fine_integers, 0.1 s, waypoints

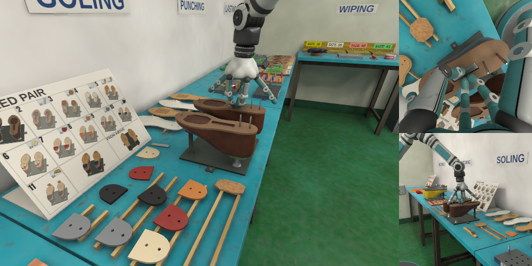R 515 -347 952, 5 0 -100, 1 100 0, 9, tips 0 -14 146, 113 -36 129, 7 9 147, -8 9 147, -113 -37 129. Base. Camera 356 332 1209, 36 -80 -48, -92 -40 -1
51489,-34705,95200,207,30909,-14,874,0,-1440,14627,11288,-3638,12905,723,854,14654,-777,853,14718,-11307,-3660,12900,0,0,0

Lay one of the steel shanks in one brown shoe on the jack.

51491,-34729,95118,205,30899,-26,1930,0,-1799,14663,11297,-3625,12882,1041,1479,14656,-1070,1435,14670,-11232,-3645,12942,-30,58,1
